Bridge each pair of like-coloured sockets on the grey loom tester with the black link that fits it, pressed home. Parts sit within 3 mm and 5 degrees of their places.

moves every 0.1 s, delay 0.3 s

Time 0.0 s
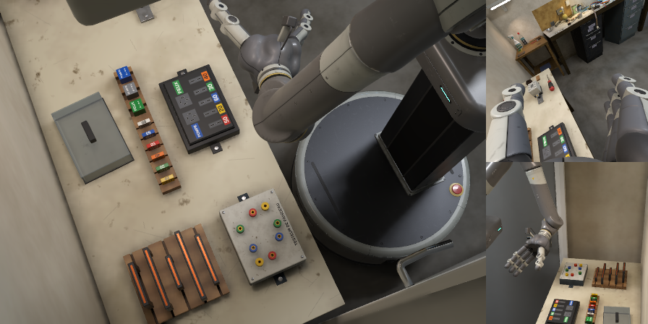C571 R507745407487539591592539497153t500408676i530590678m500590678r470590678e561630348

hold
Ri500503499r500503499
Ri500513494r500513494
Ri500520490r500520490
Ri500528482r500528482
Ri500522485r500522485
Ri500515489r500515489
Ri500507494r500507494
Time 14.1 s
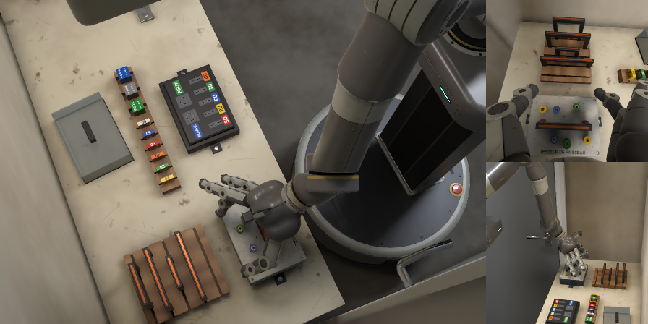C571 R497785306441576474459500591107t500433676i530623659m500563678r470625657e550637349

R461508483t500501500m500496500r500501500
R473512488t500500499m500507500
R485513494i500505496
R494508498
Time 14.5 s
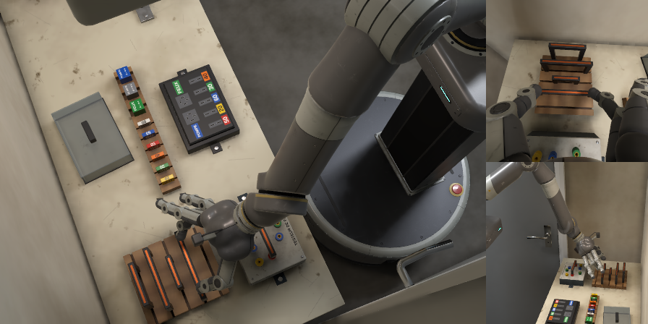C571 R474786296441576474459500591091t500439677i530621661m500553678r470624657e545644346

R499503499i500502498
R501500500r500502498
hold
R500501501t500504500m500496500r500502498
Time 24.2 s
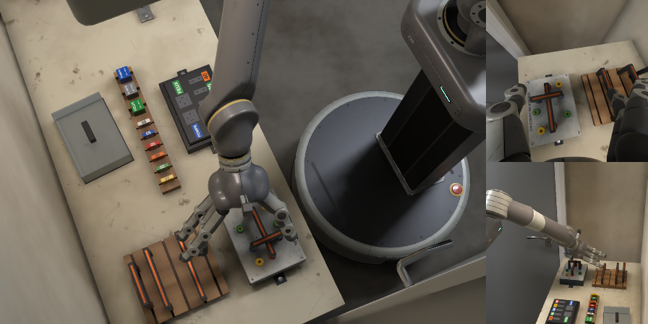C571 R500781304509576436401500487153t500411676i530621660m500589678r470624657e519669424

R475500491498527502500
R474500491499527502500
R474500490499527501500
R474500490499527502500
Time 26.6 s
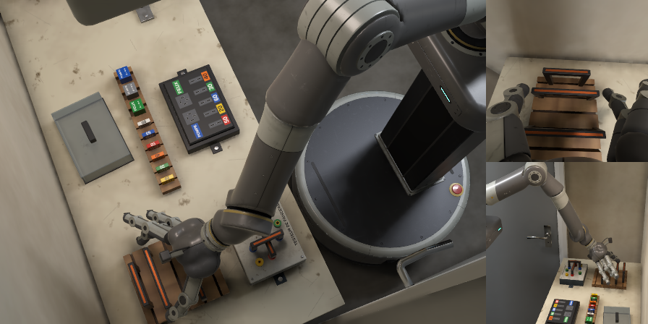C571 R458792289436571471459500591140t500416676i530625657m500579678r470624657e533658349

Rt500504500m500495500
Rt500504500m500495500
Rt500507502i500499501m500487502r500499501
Rt500527504i500494505m500457500r500494505
Rt500546501i500493506m500431489r500493506
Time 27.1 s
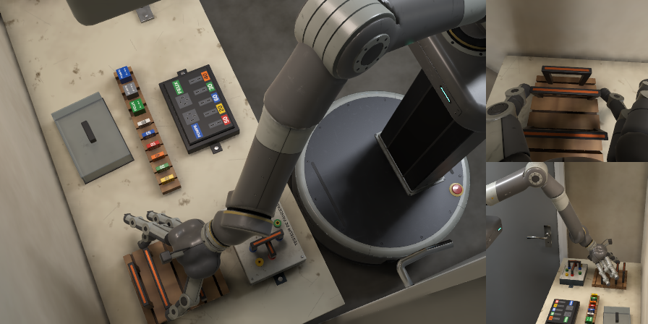C571 R458793289436571471459500591129t500420676i530625657m500573678r470624657e532659349

Rt500553499i500493506m500424483r500492506
Rt500555497i500492506m500423481r500492506
Ri500492506r500492506
Ri500492506r500492505
Rt500553497i500492505r500492505
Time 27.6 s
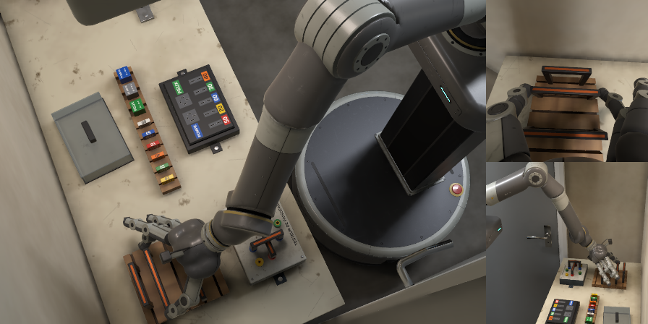C571 R458793289436571471459500591125t500422677i530619662m500570678r470618662e532659349

R500499500i500492505r500492505
R500492500i500493504r500492505
R500482500i500493504r500492505
R500470500500503500500i500494503r500493504
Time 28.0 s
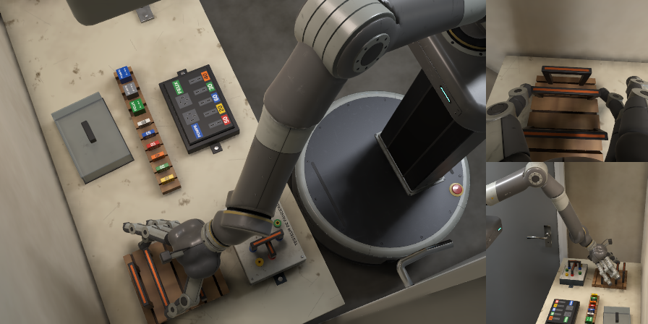C571 R458793289436571471459500591124t500423676i530611668m500570678r470609668e532659349

R502462501500506500500
R513460504500508500500i500496502
R525465509501509500500i500496502
R536478514501510500500
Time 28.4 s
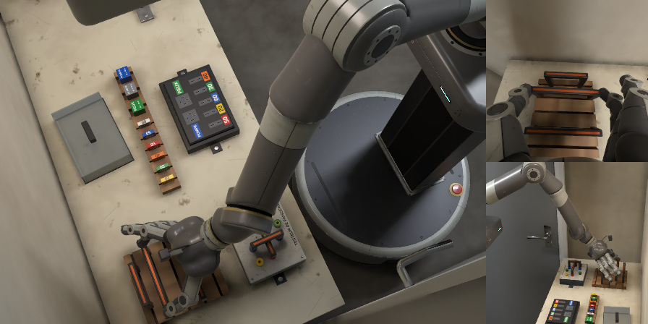C571 R458786289435571472460500592124t500423676i530601674m500571678r470599675e535653349

R543492517500511500500
R546499519500512500500
R546500519501512500500
R547500519501512500500
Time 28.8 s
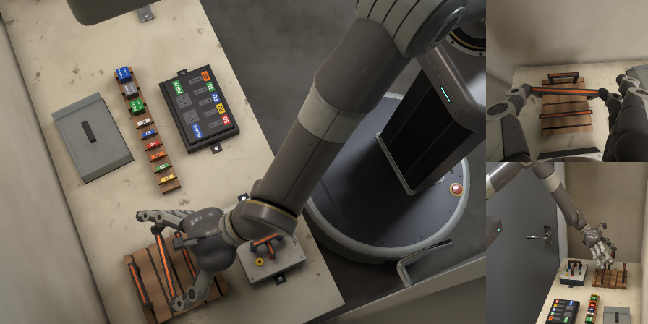C571 R468772293432571480472501596124t500422676i530597676m500570678r470597676e549640347

R547501518501512500500
R547502519501512500500
R546503519500511500500
R540509517500509500500
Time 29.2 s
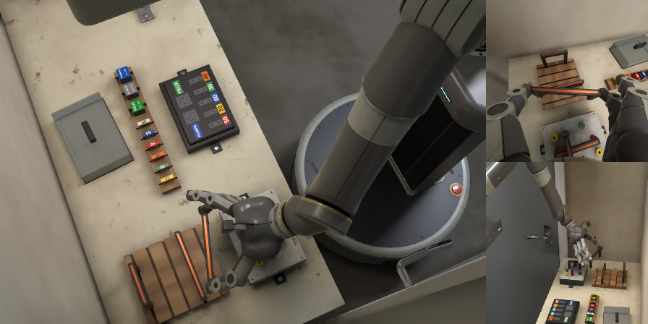C571 R488771301430571492489501599124t500423676i530596676m500570678r470597676e560634343

R532516513501507500500
R519519508501505500500e499512485
R509517504
R503510501
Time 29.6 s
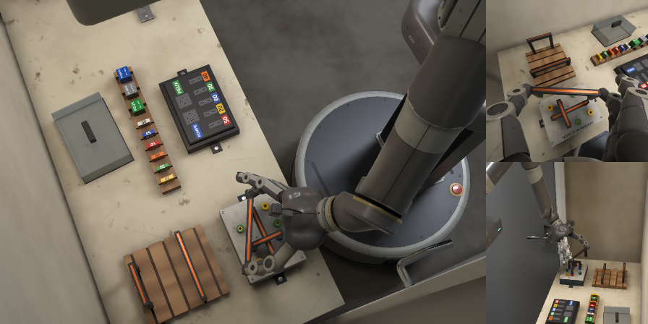C571 R507773310429571502505501600124t500423676i530596676m500570678r470597676e568631339

hold
hold
hold
R499500501
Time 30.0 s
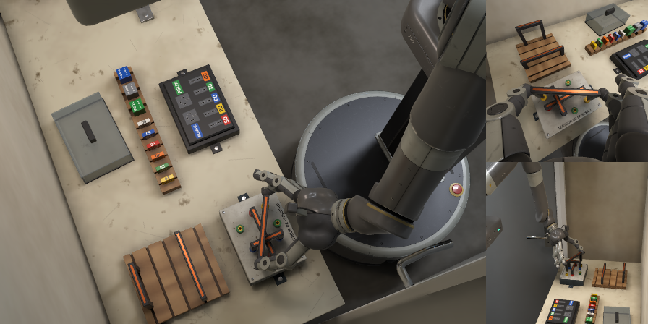C571 R512780312429570506509501600124t500423676i530596676m500570678r470597676e568636334

R500501501
R500503501
R500505500
R500505500
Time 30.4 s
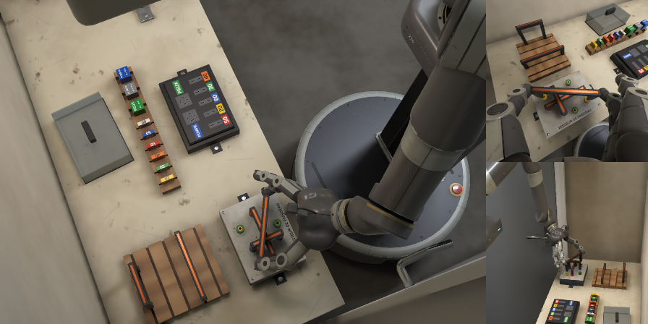C571 R512780312429571506509501600124t500423676i530596676m500570678r470597676e568636334

R500505500500501500500
R500505500
R500505500
R500505500
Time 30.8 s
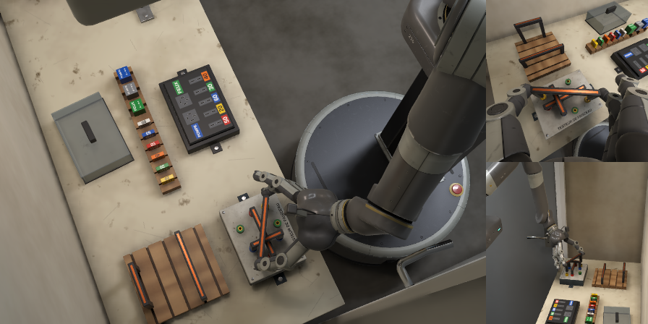C571 R512782312429571506509500600124t500423676i530596676m500570678r470597676e567637333

R500505500
R500506500
R500506500
R500507500
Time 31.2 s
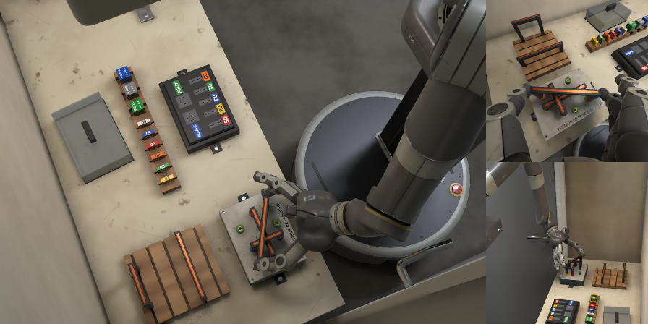C571 R512784312429571507510500599124t500423676i530596676m500570678r470597676e567640331

R500509500
R500511500
R500513500
R499501499500500500500
